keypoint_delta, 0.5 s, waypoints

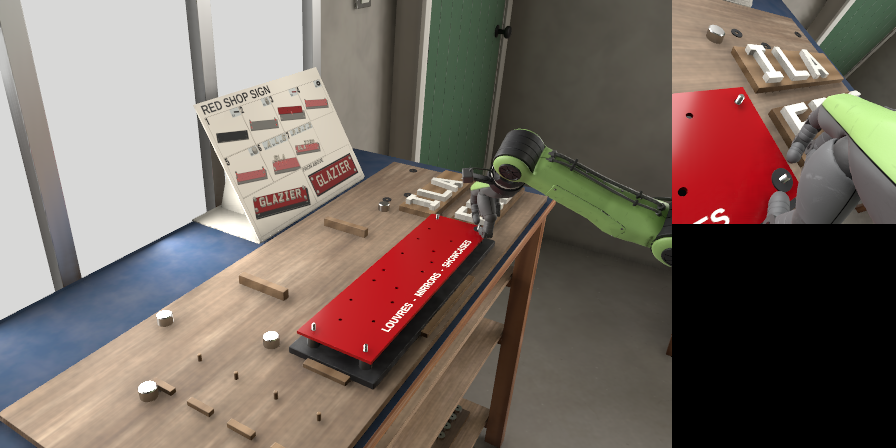R 286 531 1021, 0 100 0, -3 0 100, 18, tips 17 23 107, 17 70 108, 7 43 69, -10 40 61. Base. Camera 579, 0 45 89, 100 -1 0

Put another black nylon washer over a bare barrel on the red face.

R501482502497500504501500495t500500500i500500500m500501505r500500505 B500500500
